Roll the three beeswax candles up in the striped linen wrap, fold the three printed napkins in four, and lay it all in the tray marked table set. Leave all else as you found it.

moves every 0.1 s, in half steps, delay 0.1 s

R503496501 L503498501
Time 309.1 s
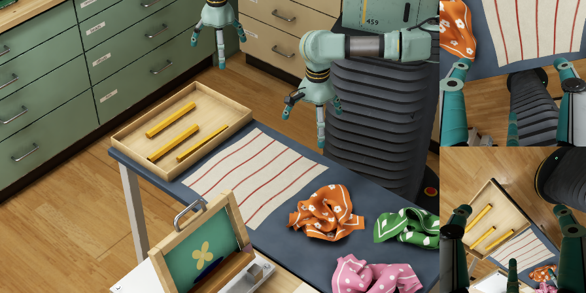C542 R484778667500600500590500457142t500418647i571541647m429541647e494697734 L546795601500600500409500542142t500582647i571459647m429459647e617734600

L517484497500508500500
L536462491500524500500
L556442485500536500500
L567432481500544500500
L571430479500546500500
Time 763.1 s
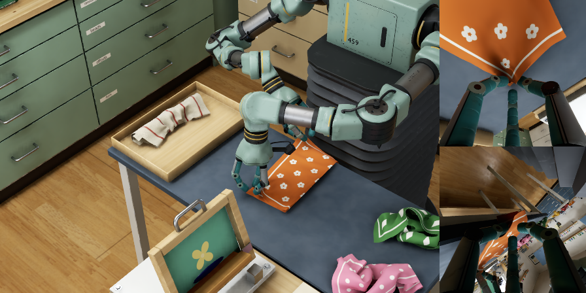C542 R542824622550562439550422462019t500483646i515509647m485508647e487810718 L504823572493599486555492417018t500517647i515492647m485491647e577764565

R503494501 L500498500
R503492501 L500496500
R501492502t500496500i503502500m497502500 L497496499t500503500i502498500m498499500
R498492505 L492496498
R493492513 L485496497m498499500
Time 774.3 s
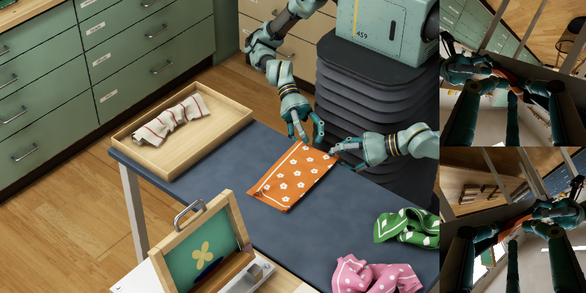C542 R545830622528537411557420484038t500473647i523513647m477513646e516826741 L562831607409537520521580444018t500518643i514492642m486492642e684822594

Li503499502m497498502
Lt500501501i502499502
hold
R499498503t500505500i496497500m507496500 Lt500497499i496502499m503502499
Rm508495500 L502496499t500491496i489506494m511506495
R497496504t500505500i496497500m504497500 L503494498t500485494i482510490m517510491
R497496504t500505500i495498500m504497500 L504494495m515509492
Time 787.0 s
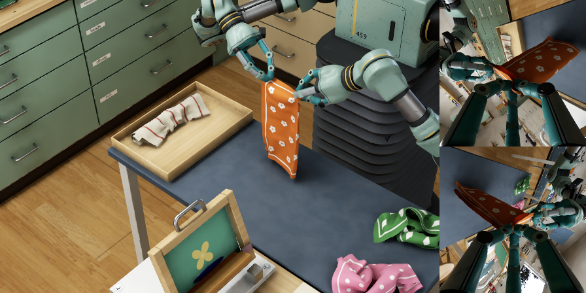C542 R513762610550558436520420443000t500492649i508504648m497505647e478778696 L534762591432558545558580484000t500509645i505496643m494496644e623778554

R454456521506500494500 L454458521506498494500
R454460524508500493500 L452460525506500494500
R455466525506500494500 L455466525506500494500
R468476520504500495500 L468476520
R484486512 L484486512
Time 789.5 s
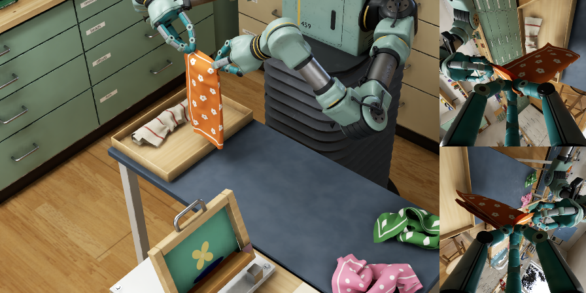C542 R464754632553558439516422439000t500492649i508504648m498505647e439769715 L484753613435559547562578489000t500509645i505496643m494496644e573769573

hold
hold
hold
hold
hold
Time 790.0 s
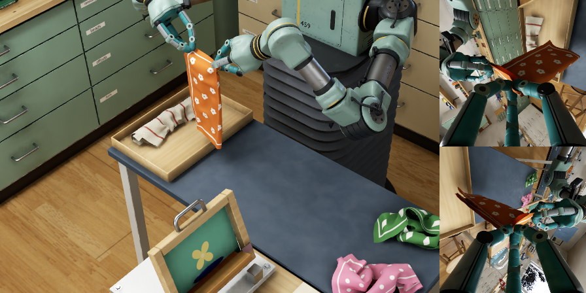C542 R464753632553559439516422439000t500492649i508504648m498505647e437769716 L485753612434558547561578489000t500509645i505496643m494496644e571769574

hold
hold
hold
hold
L503498501
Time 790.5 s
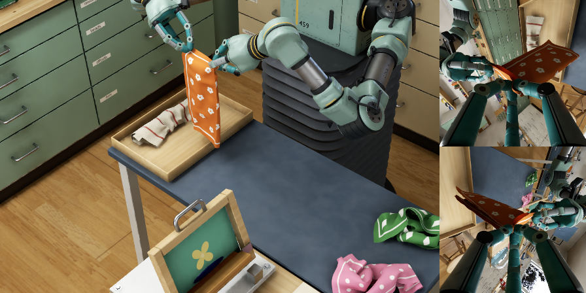C542 R463753632553559439516422439000t500492649i508504648m498505647e436769717 L484753613434559547561578489000t500509645i505496643m494496644e570769574

hold
hold
hold
hold
hold
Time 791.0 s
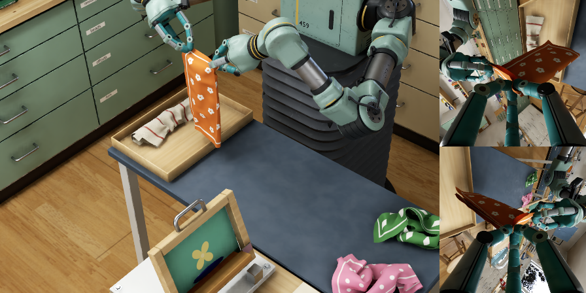C542 R463753632553559439516422439000t500492649i508504648m498505647e437769717 L484753613434559547562578489000t500509645i505496643m494496644e570769574

hold
hold
hold
hold
hold
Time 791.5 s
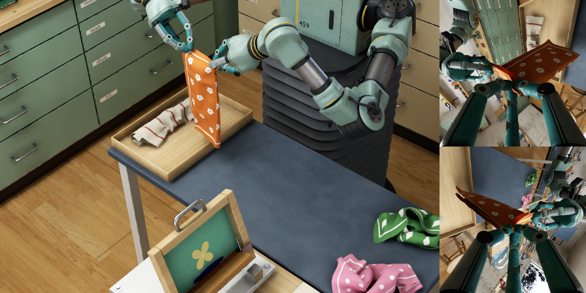C542 R463753632553559439516422439000t500492649i508504648m498505647e437769717 L484753613434559547562578489000t500509645i505496643m494496644e570769574

hold
hold
hold
hold
hold
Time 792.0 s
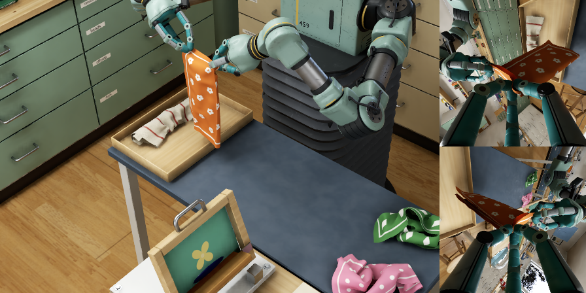C542 R463753632553559439516422439000t500492649i508504648m498505647e437769717 L484753613434559547562578489000t500509645i505496643m494496644e570769574

hold
hold
hold
hold
hold
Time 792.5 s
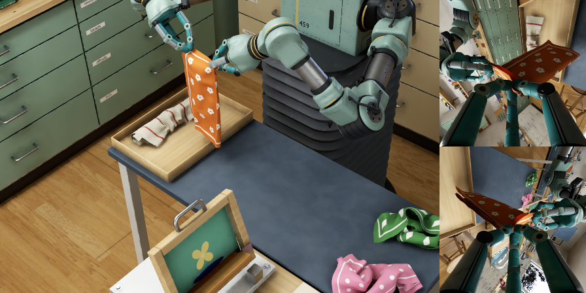C542 R463753632553559439516422439000t500492649i508504648m498505647e437769717 L484753613434559547562578489000t500509645i505496643m494496644e570769574

hold
hold
hold
hold
hold
hold
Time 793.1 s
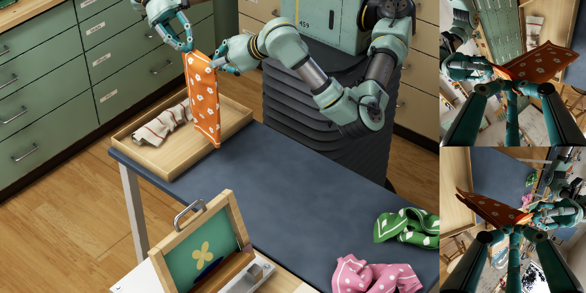C542 R463753632553559439516422439000t500492649i508504648m498505647e437769717 L484753613434559547562578489000t500509645i505496643m494496644e570769574

hold
hold
hold
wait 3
R496498521 L496498521
R490498540 L491498542
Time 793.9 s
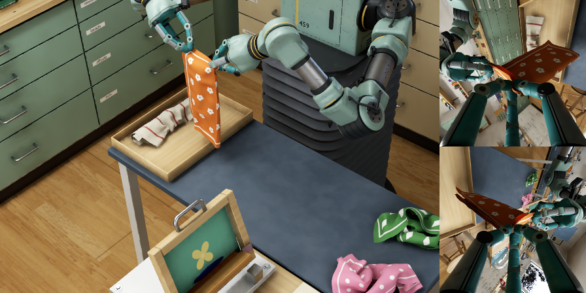C542 R463753632553559439516422439000t500492649i508504648m498505647e437769717 L484753613434559547562578489000t500509645i505496643m494496644e570769574

R486500556 L486500556
R485502559 L486500561
R485502554 L485502554
R488504548 L488504548
R491504537 L491506537
